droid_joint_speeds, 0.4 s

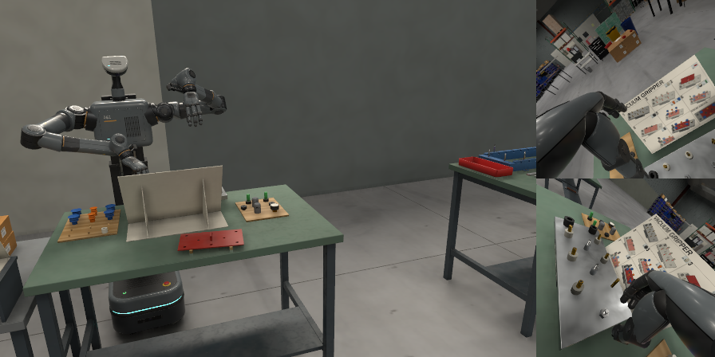R joints 71 51 -93 135 28 -62 78, 409 51 143, 0 1 -100, 78 62 1, 38, tips 17 19 124, 26 74 124, 6 74 124, -13 40 66. L joints 18 91 16 133 86 -88 48, 476 298 426, 0 0 -100, -100 0 0, 96, tips 17 13 122, 29 -106 123, 6 -107 125, -18 -107 121. Torso joints 706. Base. Camera 2308 21 692, -90 32 -29, 34 94 -4

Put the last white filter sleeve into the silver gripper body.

[0.08, 0.63, 0.02, -0.03, 0.31, 0.52, -0.40, 0.60, 0.000, 0.000, 0.000, 0.000, 0.000, 0.000, 0.000, 0.000, 0.000, 0.000, 0.000, 0.000, 0.04, 0.03, -0.03, -0.02, 0.03, 0.00, 0.00, 0.00, 0.000, 0.000, 0.000, 0.000, 0.000, 0.000, 0.000, 0.000, 0.000, 0.000, 0.000, 0.000, -0.008, 0.000, 0.000, 0.000]
